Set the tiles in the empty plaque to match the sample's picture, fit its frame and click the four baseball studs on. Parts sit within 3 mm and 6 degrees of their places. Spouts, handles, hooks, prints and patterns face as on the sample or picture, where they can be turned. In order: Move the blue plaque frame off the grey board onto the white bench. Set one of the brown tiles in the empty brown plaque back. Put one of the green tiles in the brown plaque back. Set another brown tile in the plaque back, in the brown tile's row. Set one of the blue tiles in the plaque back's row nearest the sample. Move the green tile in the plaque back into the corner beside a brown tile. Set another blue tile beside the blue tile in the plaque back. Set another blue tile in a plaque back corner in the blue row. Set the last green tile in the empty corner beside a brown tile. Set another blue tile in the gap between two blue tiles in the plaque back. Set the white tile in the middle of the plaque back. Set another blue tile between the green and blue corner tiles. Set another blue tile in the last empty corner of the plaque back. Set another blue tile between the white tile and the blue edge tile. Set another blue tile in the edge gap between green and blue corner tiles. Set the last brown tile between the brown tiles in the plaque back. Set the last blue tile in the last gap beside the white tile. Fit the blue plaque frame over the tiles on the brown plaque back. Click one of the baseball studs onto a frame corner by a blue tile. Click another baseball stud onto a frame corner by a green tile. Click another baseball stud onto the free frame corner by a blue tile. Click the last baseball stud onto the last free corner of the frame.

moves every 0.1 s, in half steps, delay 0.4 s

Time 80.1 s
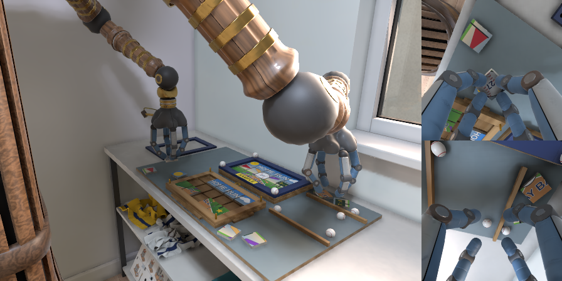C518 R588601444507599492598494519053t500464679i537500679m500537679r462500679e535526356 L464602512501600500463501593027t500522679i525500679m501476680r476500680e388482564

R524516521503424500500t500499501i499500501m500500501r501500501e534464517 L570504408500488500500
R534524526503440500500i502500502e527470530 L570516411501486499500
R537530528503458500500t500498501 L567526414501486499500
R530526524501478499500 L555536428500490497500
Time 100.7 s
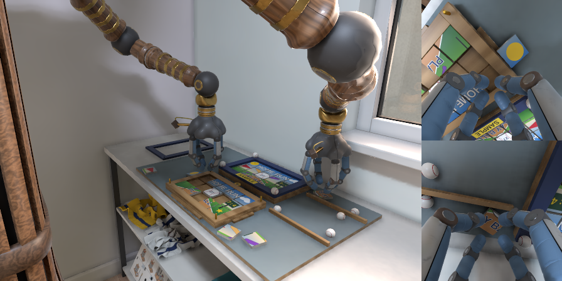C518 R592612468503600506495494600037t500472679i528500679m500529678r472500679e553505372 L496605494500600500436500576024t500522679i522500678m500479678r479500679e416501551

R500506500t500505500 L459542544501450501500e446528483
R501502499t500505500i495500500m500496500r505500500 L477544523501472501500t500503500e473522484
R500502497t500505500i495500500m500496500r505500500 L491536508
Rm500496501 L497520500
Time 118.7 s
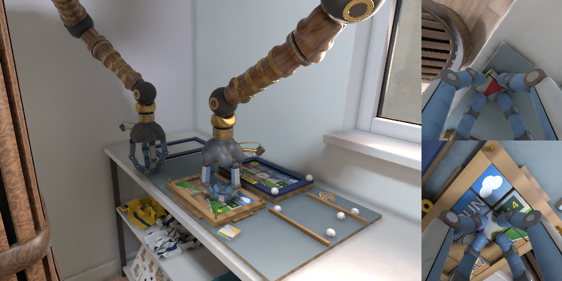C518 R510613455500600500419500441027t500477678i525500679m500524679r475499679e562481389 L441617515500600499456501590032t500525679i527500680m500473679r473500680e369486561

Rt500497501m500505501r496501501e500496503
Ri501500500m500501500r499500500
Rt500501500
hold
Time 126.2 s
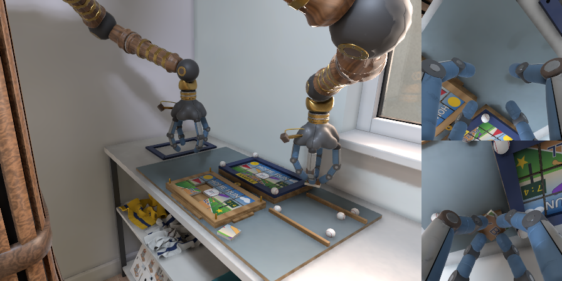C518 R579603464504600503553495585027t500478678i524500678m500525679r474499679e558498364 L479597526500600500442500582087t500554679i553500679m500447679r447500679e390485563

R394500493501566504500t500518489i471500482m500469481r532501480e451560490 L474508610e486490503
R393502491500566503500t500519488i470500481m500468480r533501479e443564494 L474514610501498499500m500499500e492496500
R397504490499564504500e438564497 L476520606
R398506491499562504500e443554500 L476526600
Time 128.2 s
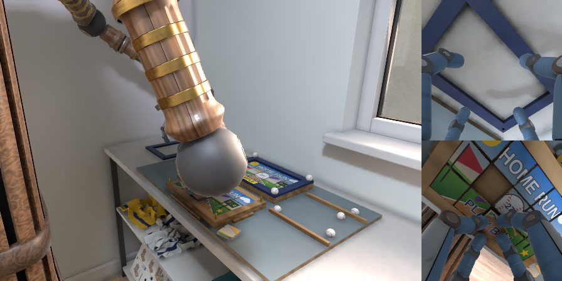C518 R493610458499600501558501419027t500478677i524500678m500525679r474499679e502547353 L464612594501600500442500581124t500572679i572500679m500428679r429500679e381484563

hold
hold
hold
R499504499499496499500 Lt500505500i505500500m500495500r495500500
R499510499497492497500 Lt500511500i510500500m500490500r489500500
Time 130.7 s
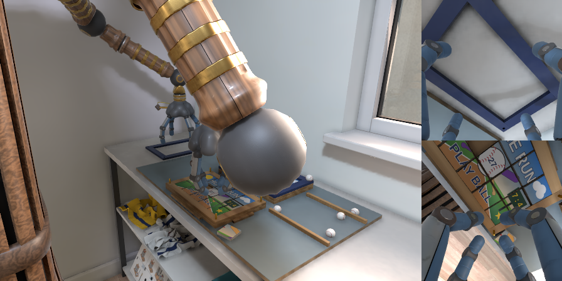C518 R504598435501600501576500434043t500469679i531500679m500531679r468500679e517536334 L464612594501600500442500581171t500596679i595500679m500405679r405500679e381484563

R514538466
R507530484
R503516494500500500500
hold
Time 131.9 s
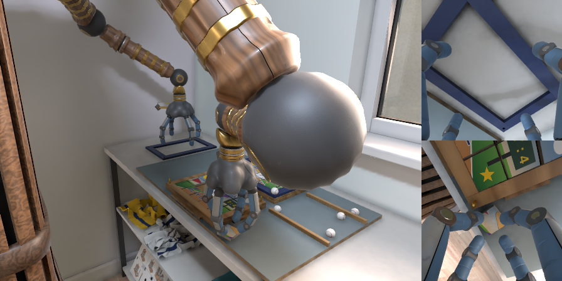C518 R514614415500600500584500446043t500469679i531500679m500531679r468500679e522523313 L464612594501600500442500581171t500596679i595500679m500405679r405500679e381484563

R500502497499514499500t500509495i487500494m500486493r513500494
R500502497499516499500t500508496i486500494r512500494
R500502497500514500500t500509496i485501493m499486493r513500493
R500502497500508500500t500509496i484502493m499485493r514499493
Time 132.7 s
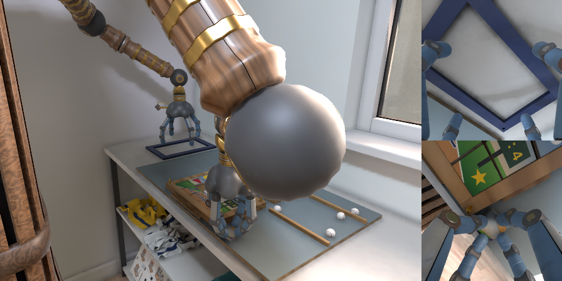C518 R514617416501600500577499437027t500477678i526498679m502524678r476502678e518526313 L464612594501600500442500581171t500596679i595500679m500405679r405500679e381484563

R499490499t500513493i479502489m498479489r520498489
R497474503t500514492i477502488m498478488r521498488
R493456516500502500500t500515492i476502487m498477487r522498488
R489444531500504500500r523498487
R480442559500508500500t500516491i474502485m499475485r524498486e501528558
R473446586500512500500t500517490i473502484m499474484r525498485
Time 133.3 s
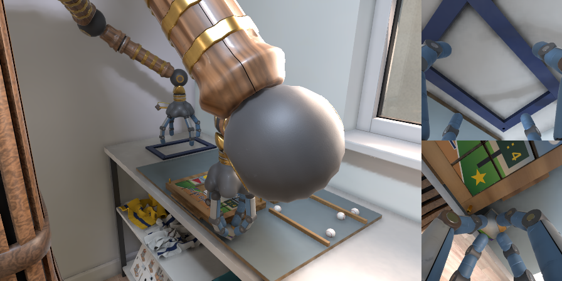C518 R514615416501600500577499436027t500477678i526498679m501524679r476502678e518526313 L464612594501600500442500581171t500596679i595500679m500405679r405500679e381484563

R467458600500514500500t500518490i472502484m499473484r526498485
R466472605500514500500i471502483m499472483r527498484
R466486602500514500500t500519489i470501482m499471482r528498483e463548613
R467496600501512499500t500520488i469501481m499470481r529498482e461540609
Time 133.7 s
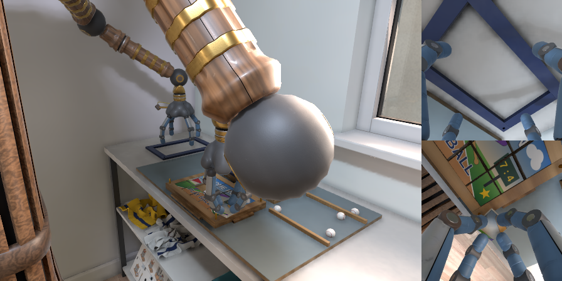C518 R511603426501600500574500433027t500477678i526498679m501524679r476502678e519529319 L464612594501600500442500581171t500596679i595500679m500405679r405500679e381484563

R470506592501510499500t500521488i468501480m499469480r530498481e460532596
R474512582503510500500t500522487i467501479m499468479r531498480e452528585
R477518576504510499500e435528576
R476532566503510497500e447518566
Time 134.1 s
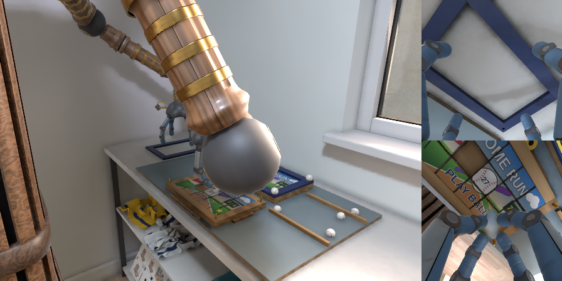C518 R503598450500600499566500425027t500477678i526499679m501524679r476502678e512541344 L464612594501600500442500581171t500596679i595500679m500405679r405500679e381484563

R480540557503508497500
R490538538
R497532517
R501518504
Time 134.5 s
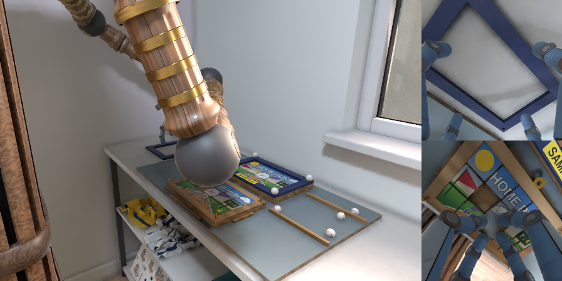C518 R497602468499600499560500420027t500477678i526499679m501524679r476502678e500548364 L464612594501600500442500581171t500596679i595500679m500405679r405500679e381484563

hold
Rt500520489i470501482m499471482r528498483
Rt500515491i476501486m499477486r523498487
R500500497t500514492i477501487m499478487r521498488 L499502499
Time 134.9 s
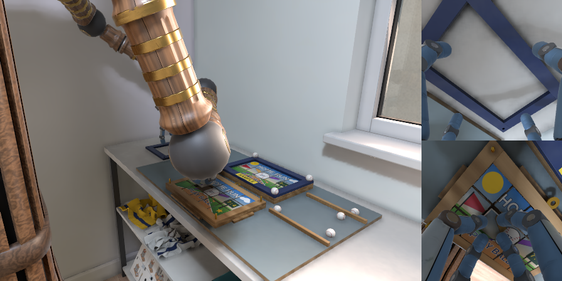C518 R495610475499600499558499419027t500477678i526499679m501524679r476502678e496549372 L464612594501600500442500581171t500596679i595500679m500405679r405500679e381484563

R501504496t500513493i479501489m499480489r520498489 L499518496
R500510494500498500500t500512494i480501490m499481490r518498490 L497532494500500503500
R500512494i481501490m499482490r517498491 L497532494
R501512496t500511494 L499526496t500494500i497500500m500502500r503500500
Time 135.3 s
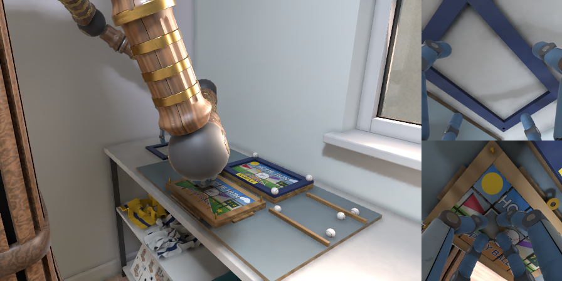C518 R495610475500600500558500419027t500477678i526499679m501524679r476502678e496549371 L464612594501600500442500581171t500596679i595500679m500405679r405500679e381484563

R500508497i482501491m499483491r516499491 L499514499t500489500i492500500m500508500r508500500
Ri483501491m499484491r516499491 L500504497t500486500i488500500m500511500r512500500
Rt500507496i488501493m499489494r511499494 Lt500490500i488500500m500512500r512500500
R500496497t500499499i497501497m499498498r502498498 Lt500504500i488500500m500500501r512500500
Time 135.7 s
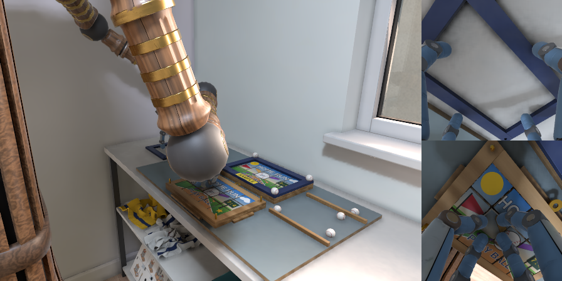C518 R496612475500600500559500419027t500477678i526499679m501524679r476501678e495549371 L464618593500600500442500581171t500595679i595500679m500405679r405500679e384488562

R500492497t500494500i503501499m499505500r495499500 Li488500500r512500500
R500488497t500494501i504501501m499507501r494499501 Lt500502500i499500500m500504501r501500500
Rt500495501i504501501r494499501 Lt500492501i492500500m500514501r508500500
Rr497500501 L497502497t500483501i483500499m500525501r517500499
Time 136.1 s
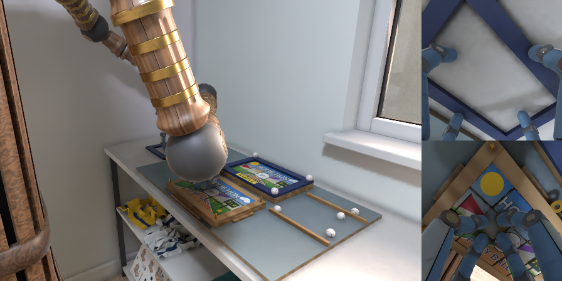C518 R495613475500600500559500419027t500477678i526499679m501524679r476501678e495549371 L464620594500600500442500581162t500589678i583500679m500407678r417500679e385489561

R499498496m500501500 Lt500479501i476500498m500532500r524500498
Lt500480500
Rr501500500
Lr503500500
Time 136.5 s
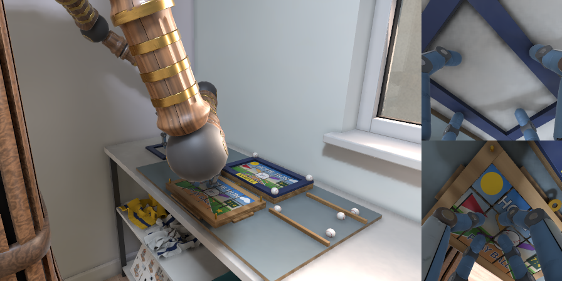C518 R495612475500600500559500419039t500471679i529500679m500529679r470500679e495549371 L464620593500600500442500581161t500590679i574500679m500409679r425500679e385489561

R503496497t500503500i497500500m500497500r503500500 L500498497i499500500
R509480494501498499500t500508500i492500500m500491500r508500500e518494501 L500488494
R521464490500494500500t500512500i488500500m500488500r513500500 L500474492
R548458480500480500500t500507500i493500500m500494500r506500500 L506456477500496500500e490472510
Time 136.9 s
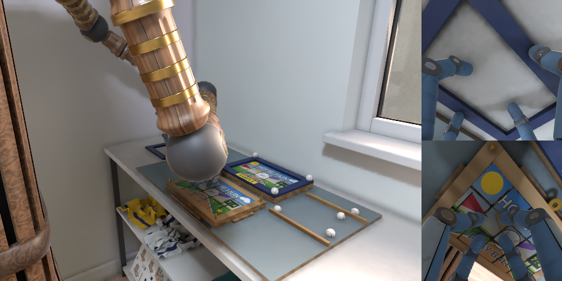C518 R495611475500600500559500419040t500470679i530500679m500530679r470500679e495549371 L464620594500600499442500581161t500589679i553500677m500409679r446500677e384489561

R572458473500464500500t500505497i492500496m500492496r508500496 L513442456500488500500e490468513
R592464468499452501500t500502500i497500500m500497500r503500500 L521440428500472500500e490474510
R605472464499446504500t500502499i496500498m500496498r504500498 L529446404500460500500
R610478461500446503500t500507497i490500495m500490495r511500495e589450471 L531456393500456500500
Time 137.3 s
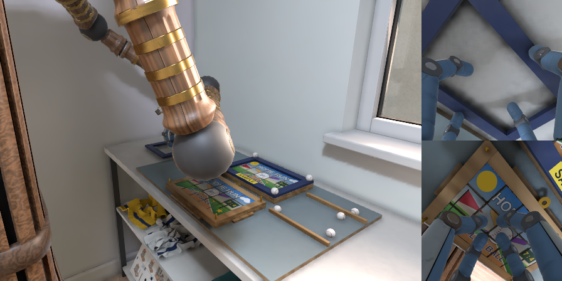C518 R499606474500600500562500422022t500479679i522500679m500521679r478500680e498548370 L464616592500600500441500581161t500589678i553500677m500409679r447500677e383488562

R613482461500448503500t500500501i500500501m500499501r501500501e585446469 L531466390499456501500
R613486461500450503500t500501500i498500500m500498500r502500500e576446472 L533474388499456501500
R613490461500452503500t500504498i493500497m500492496r508500496e569448473 L533478386497458500500
R613494461499454501500t500499501i501500501m500501501r499500501e564448476 L531482384499462499500
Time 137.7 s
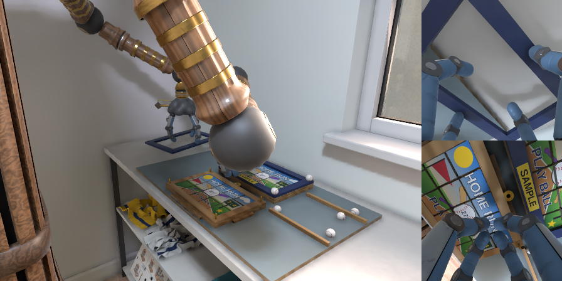C518 R520599467499600500587500450014t500483678i517500678m500516678r483500678e514541364 L469604575500600500424500565161t500589678i553500677m500409679r447500677e379481564

R615498462501454501500t500503499i496500498m500495498r505500498e559446480 L533484386500464500500
R616500461501454501500t500498502i504501503m500504503r495500503e554446483 L534488384499464501500
R615504459501452501500e548448489 L534490384499464501500
R612508462501450501500m500504502e545448494 L534494384500464500500
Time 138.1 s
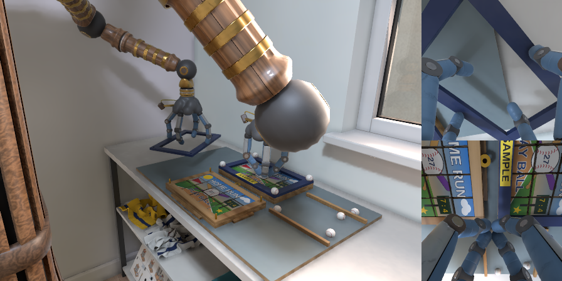C518 R546597459498600499599502487006t500486676i512500676m500512676r489500676e531530357 L476599551500600500407500536161t500589678i553500677m500409679r447500677e381485562

R612510462501450501500e542450503 L534496384500462500500
R609514462501446501500i501500500e537454511 L532498384500462500500
R605520464501446501500e531460520 L532500384500462500500
R592528468501458501500e523472528 L533502386500460500500
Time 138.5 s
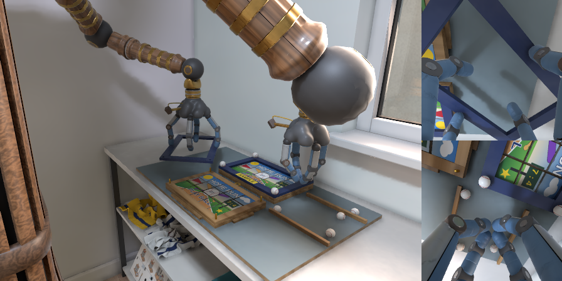C518 R572598451497600498597504523010t500485678i515500678m500515678r485500679e543518352 L484597526499600500400499508161t500589678i553500677m500409679r447500677e389495558

R574534475501474499500e513484533 L533506386500460497500
R545534483501488499500 L531510387500458497500
R520528492 L529514390500456500500
R504516496500500497500 L524520403500466500500
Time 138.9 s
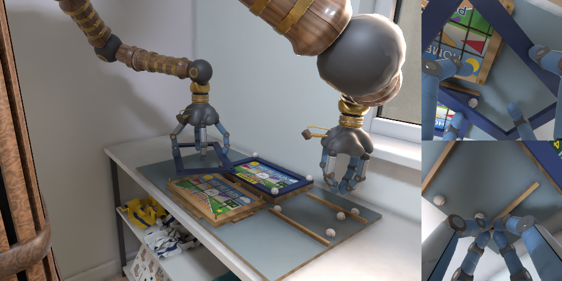C518 R596602443495600497581506559012t500484679i516500679m500516679r484500679e551507353 L492597500499600500403499478161t500589678i553500677m500409679r447500677e400508550

L521524419501480499500
L514524446500490497500
L504524470
L500514492
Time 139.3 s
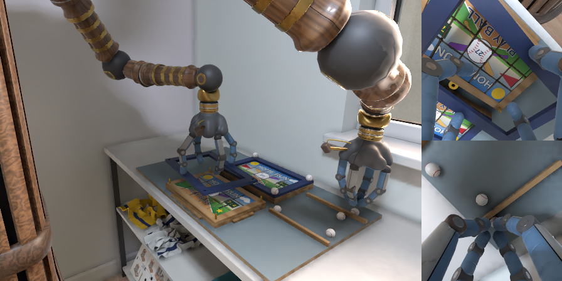C518 R605609439495600498575506566012t500484679i516500679m500516679r484500679e553506359 L499600475499600500415499447161t500589678i553500677m500409679r447500677e412523534

L497502500
hold
hold
hold
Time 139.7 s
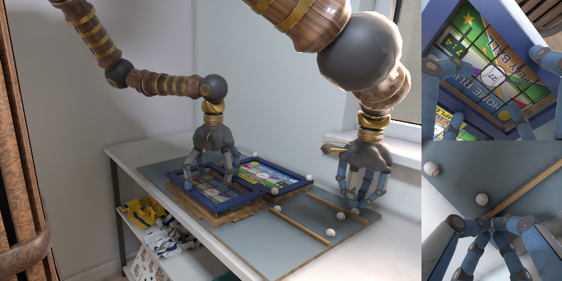C518 R605610439496600498575505566012t500484679i516500679m500516679r484500679e553506359 L502606464500600500419500441161t500589678i553500677m500409679r447500677e417530524

hold
R496496501
L497500503
hold
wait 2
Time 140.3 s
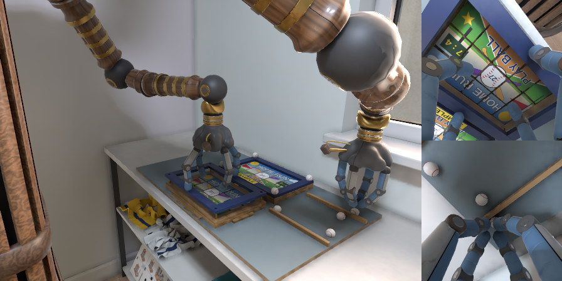C518 R605610439496600498575505566012t500484679i516500679m500516679r484500679e553506359 L502606465500600500419500442161t500589678i553500677m500409679r447500677e417530524

R500504503
R503512506 L499500499
R503516506499500499500 L499504499
R503514506 L497504500
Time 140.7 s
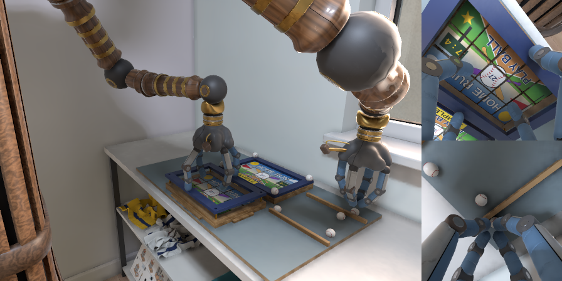C518 R605609440496600498575505565012t500484679i516500679m500516679r484500679e553506358 L502606465500600500419500442161t500589678i553500677m500409679r447500677e417530524

R501512504 L496504501
R499510501 L497504500
L497504500
R499500499 L497504500
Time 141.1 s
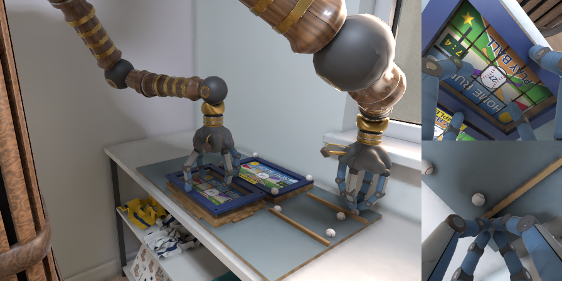C518 R606613441496600497575505565012t500484679i516500679m500516679r484500679e552507361 L503607465500600500419500442161t500589678i553500677m500409679r447500677e417530524

R500500500501498496500
R501498504504500493500
R503496506507500490500
R506498506510500487500
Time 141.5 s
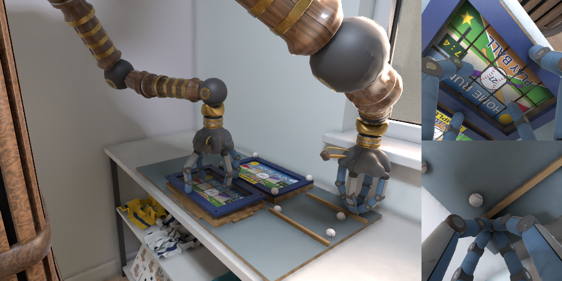C518 R607615441496600497575505565012t500484679i516500679m500516679r484500679e552507363 L503608465500600500419500442161t500589678i553500677m500409679r447500677e416530524

R507498507511500486500
R508498509513500484500e493508476
R508498509513500484500
R507498507511500486500
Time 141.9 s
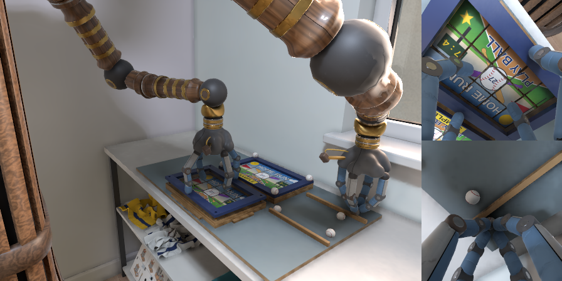C518 R608615442502600501575498566012t500484679i516500679m500516679r484500679e551508360 L503608465500600500419500442161t500589678i553500677m500409679r447500677e416531523

R504500504509500492500t500499501
R503498503506500494500t500496501i503500500m500503500r497500500
R500488503t500489501i508500500m500508500r492500500
R496478501t500488501m500508500
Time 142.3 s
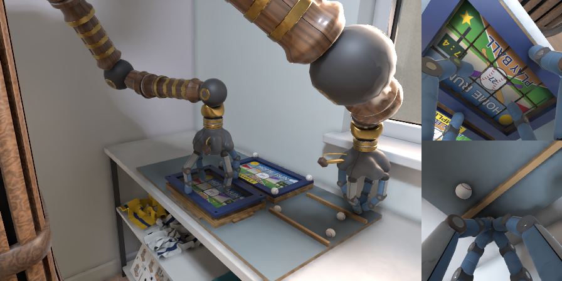C518 R611615444513599510574483565012t500484678i516500679m500516679r484500679e549511354 L503608465500600500419500442161t500589678i553500677m500409679r447500677e416531523

R490478496496506504500t500493500
R483482489493514510500t500499499
R483484491491512511500t500502499
R487486493494508508500t500502500
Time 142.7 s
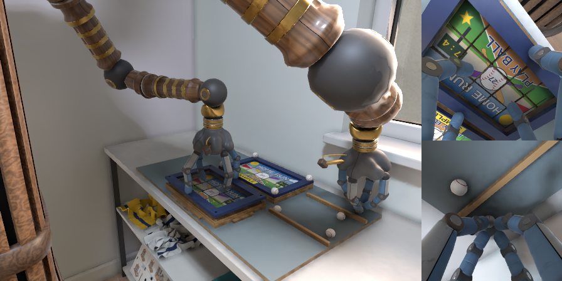C518 R612613445517598513573479564023t500478679i520500678m500520679r480500679e548512351 L503608465500600500419500442161t500589678i553500677m500409679r447500677e416531523

R492490497496506504500
R496494499499502501500
hold
hold
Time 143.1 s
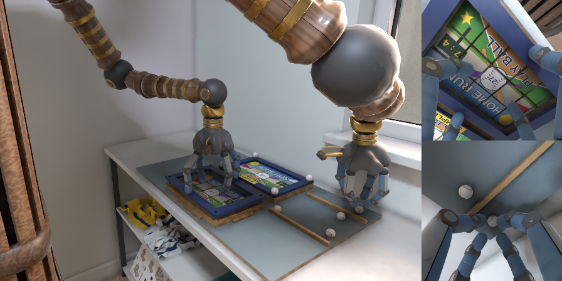C518 R609610443511599508579486559030t500475679i524500679m500524679r476500679e549511351 L503608465500600500419500442161t500589678i553500677m500409679r447500677e416531523

R501510504
R506522506e504498527 L499500501
R507524507 L499504501
R507520507 L499508501
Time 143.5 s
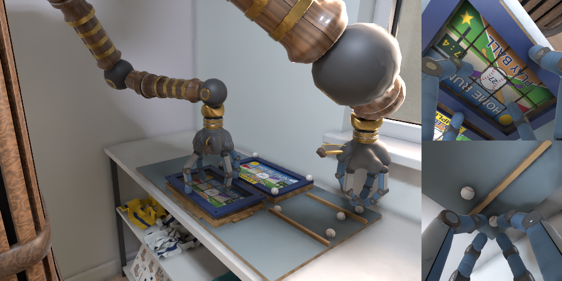C518 R609609442510599507581488558029t500475679i524500679m500524679r476500679e549510352 L503608465500600500419500442161t500589678i553500677m500409679r447500677e416531523

R503518506 L497510500
R499516501t500503500i498500500m500497500r503500500 L496510499e503498503
R497510500t500505500i496500500m500495500r505500500 L497506500
R497504500t500505500i496500500m500495500r505500500 L499502501t500482501i501500500m500531500r499500500
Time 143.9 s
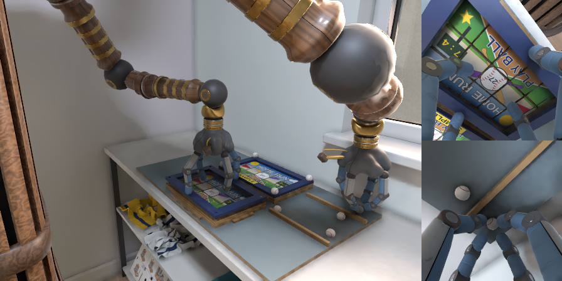C518 R610614444510599507581488558029t500476679i524500679m500524679r476500679e550510355 L503609465500600500419500442161t500589678i553500677m500409679r447500677e416531523

Rt500505500i495500500m500494500r506500500 Lt500489502i511500502m500522501r489500502
Rt500505500i495500500m500494500r506500500 Lt500500502i530500504m500505502r470500504
Rt500503500i495500500m500499500r506500500 L497498500t500508501i541500502m500494501r459500502
Rt500500499i498500500r501500499 Lt500510500i535500500m500491500r466500499
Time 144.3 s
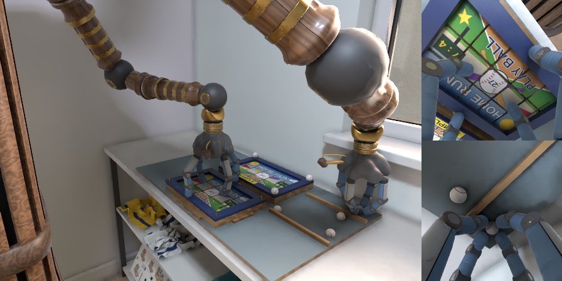C518 R611617444510599507581488558023t500479679i522500679m500522679r479500679e549512357 L503611465500600500419500442161t500589678i553500677m500409679r447500677e417531523

Rt500507496i492500495m500489494r510500494 Lt500512499i520500498m500490499
Rt500513493i484499490m500480489r518500489 Lt500509498m500493498
Rt500514492i481499488m500478487r521500487
Rt500511494i485499491m499483490r517501490 Lt500499500m499500500
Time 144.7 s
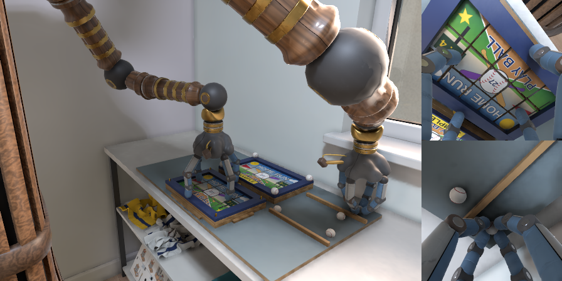C518 R611617444510599507581488558018t500482680i518500680m500519680r482500681e549511358 L503611465500600500419500442166t500593680i585500681m500408680r415500681e417531523

Ri486499492m499484491 Lt500495501m500502501
Rr516501491
Lt500497500
L497494500m500501500
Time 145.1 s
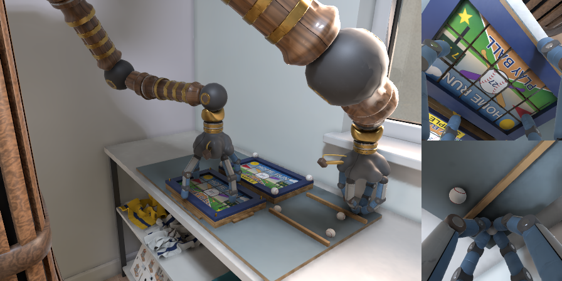C518 R611617444510599507581488558014t500484679i517501678m501517679r484499679e549512358 L503611465500600500419500442185t500604678i598500679m500399678r403500679e417531523

L497486500
L499478501
L497484500
L497494500
hold
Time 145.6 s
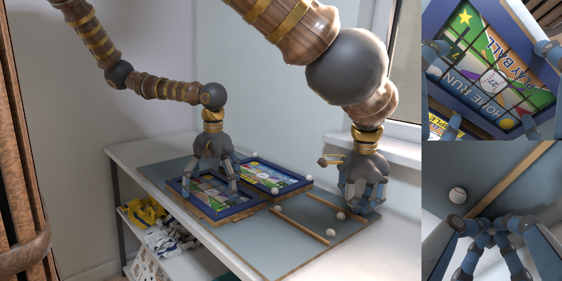C518 R611617444510599507581488558014t500484679i517501678m500517679r484499679e549512358 L503611465500600500419500442177t500598679i598500679m500401679r402500679e417531523

hold
R494488497 L494482506
R486474494 L487464516
R472458494500494500500 L473456532
R456446493497484500500e507486465 L459454552t500497500i498500500m500502500r503500500e457474545
